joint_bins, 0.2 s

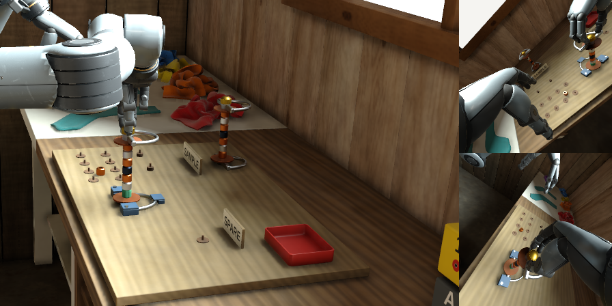R joints 85 53 -72 112 98 -53 -3, 518 49 192, 0 -1 -100, 20 98 -1, 28, tips 17 25 123, 25 69 125, 6 69 125, -13 41 64. L joints 15 39 16 143 52 -116 23, 441 301 241, -1 0 -100, -99 16 1, 96, tips 17 13 122, 29 -106 123, 6 -107 125, -18 -107 121. Torso joints 668. Base. Camera 116 -1359 630, 39 87 -32, 92 -39 7

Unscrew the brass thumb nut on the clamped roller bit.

137 134 106 152 61 132 241 73 128 128 128 128 128 128 128 128 128 128 128 129 125 127 128 128 126 130 127 255 128 128 128 128 128 128 128 128 128 128 128 128 131 128 128 128
